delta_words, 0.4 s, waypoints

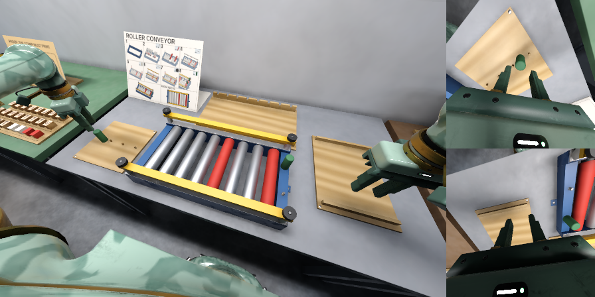R 320 312 134, 1 100 1, -95 1 30, 33. L -494 377 414, -1 100 1, -38 -1 93, 39. Base. Head 17 52. Camera 468, 0 78 62, 100 0 0

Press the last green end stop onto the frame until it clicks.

L down 57 tipnear 1 B500500500 E499500
